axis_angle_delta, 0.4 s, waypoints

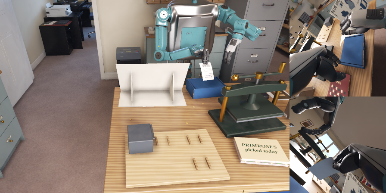R 546 -57 209, 86 -15 -49, 51 8 86, 0, tips 15 42 123, 22 53 125, 4 54 125. L 536 102 215, -14 13 -98, -71 67 19, 33, tips 15 -23 125, 21 -70 125, 4 -71 125. Base. Camera 1755 -609 755, -84 11 -53, 14 99 -1

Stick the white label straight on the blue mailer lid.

right position: -0.1 0.4 -2.4; rotation: -0.12 0.31 -0.94 4.6; thumb: 0.0 0.7 -0.3; index: -0.1 -0.5 -0.2; middle: 0.0 -0.2 -0.1
left position: 3.0 -4.3 -4.4; rotation: 0.49 0.48 -0.73 1.4; gripper: 3.2; thumb: 0.0 0.0 0.0; index: 0.0 0.0 0.0; middle: 0.0 0.0 0.0
base: 0.1 0.0 0.0
